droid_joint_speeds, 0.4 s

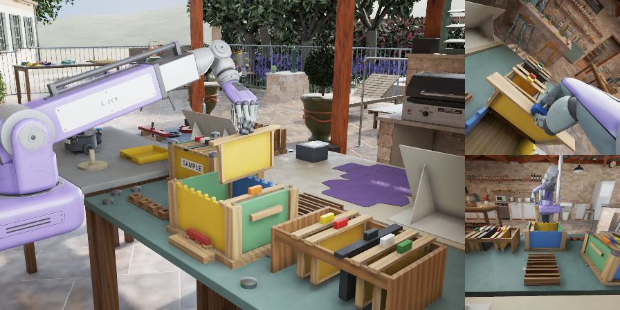R joints 0 105 101 -38 -102 81, 627 -114 1137, 0 0 -100, 0 -100 0, 8, tips 15 38 122, 21 61 122, 3 61 125, -12 66 120, -28 68 108. Torso joints 691. Base. Camera -246 -1086 1398, 62 74 -25, 76 -65 0

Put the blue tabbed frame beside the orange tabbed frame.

[-0.01, -0.09, 0.001, -0.05, 0.04, -0.03, 1.00, 0.000, 0.000, 0.000, 0.000, 0.000, 0.000, 0.000, 0.000, 0.000, 0.000, 0.000, 0.000, 0.000, 0.000, 0.000, 0.000, 0.000, 0.000, 0.000]
